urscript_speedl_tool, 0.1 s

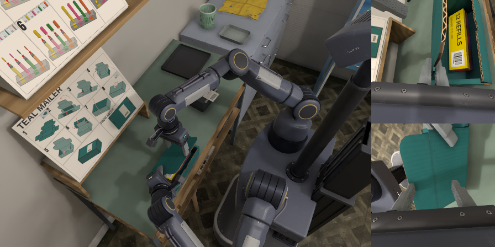R -67 896 495, 14 99 -9, -84 16 52, 69. L -130 972 443, -10 51 85, 58 73 -37, 6. Base. Camera 1928, -3 83 56, 100 4 0

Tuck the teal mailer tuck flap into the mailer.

speedl(in_tool([0.000, 0.000, 0.000, 0.00, 0.00, 0.00]), a=5) # right
rq_move(96) # right
speedl(in_tool([0.000, 0.000, 0.000, 0.00, 0.00, 0.00]), a=5) # left
rq_move(255) # left
set_base([0.000, 0.000, 0.00])
